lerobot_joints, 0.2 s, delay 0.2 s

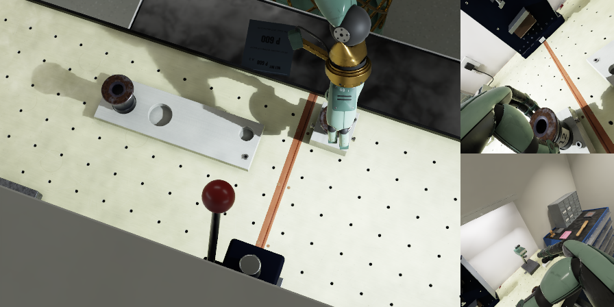R joints 159 18 77 114 83 44 -14, 336 111 441, 23 91 -36, 96 -28 -9, 81, tips 13 -10 103, 18 89 104, 3 90 105. L joints 109 11 -64 101 103 -36 -62, 295 505 83, -11 -7 -99, -44 -89 11, 44, tips 12 -8 105, 17 -64 105, 2 -63 105. Torso joints 773. Camera 574 786 1182, -9 -27 -96, -91 42 -3
{"right_j1.pos": 158.7, "right_j2.pos": 17.6, "right_j3.pos": 77.1, "right_j4.pos": 113.7, "right_j5.pos": 82.6, "right_j6.pos": 44.5, "right_j7.pos": -13.9, "right_grip.pos": 100, "right_thumb_x.pos": 12.6, "right_thumb_y.pos": -10.3, "right_thumb_z.pos": 103.3, "right_index_x.pos": 17.8, "right_index_y.pos": 89.0, "right_index_z.pos": 104.3, "right_middle_x.pos": 3.4, "right_middle_y.pos": 89.6, "right_middle_z.pos": 105.3, "left_j1.pos": 109.2, "left_j2.pos": 11.5, "left_j3.pos": -64.5, "left_j4.pos": 100.8, "left_j5.pos": 103.2, "left_j6.pos": -36.0, "left_j7.pos": -61.6, "left_grip.pos": 54, "left_thumb_x.pos": 12.1, "left_thumb_y.pos": -7.6, "left_thumb_z.pos": 104.5, "left_index_x.pos": 16.9, "left_index_y.pos": -64.3, "left_index_z.pos": 105.0, "left_middle_x.pos": 2.4, "left_middle_y.pos": -63.3, "left_middle_z.pos": 104.7, "t1.pos": 773.1}

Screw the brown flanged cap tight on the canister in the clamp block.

{"right_j1.pos": 158.2, "right_j2.pos": 17.5, "right_j3.pos": 76.8, "right_j4.pos": 113.3, "right_j5.pos": 82.5, "right_j6.pos": 44.2, "right_j7.pos": -14.3, "right_grip.pos": 100, "right_thumb_x.pos": 12.6, "right_thumb_y.pos": -10.3, "right_thumb_z.pos": 103.3, "right_index_x.pos": 17.8, "right_index_y.pos": 89.0, "right_index_z.pos": 104.3, "right_middle_x.pos": 3.4, "right_middle_y.pos": 89.6, "right_middle_z.pos": 105.3, "left_j1.pos": 112.2, "left_j2.pos": 28.3, "left_j3.pos": -66.2, "left_j4.pos": 88.3, "left_j5.pos": 100.0, "left_j6.pos": -62.6, "left_j7.pos": -103.8, "left_grip.pos": 35, "left_thumb_x.pos": 15.7, "left_thumb_y.pos": -40.3, "left_thumb_z.pos": 97.5, "left_index_x.pos": 17.0, "left_index_y.pos": -46.1, "left_index_z.pos": 101.0, "left_middle_x.pos": 3.2, "left_middle_y.pos": -54.5, "left_middle_z.pos": 102.1, "t1.pos": 772.9}
